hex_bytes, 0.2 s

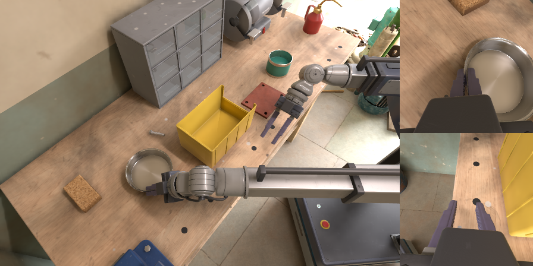R 213 695 442, -51 64 -57, -74 0 67, 32. L -174 712 266, -68 71 17, -14 -36 92, 5. Camera 744, -2 83 56, 100 3 0

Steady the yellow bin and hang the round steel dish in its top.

8007FF8018008008009AA7F98097FF800800800FED
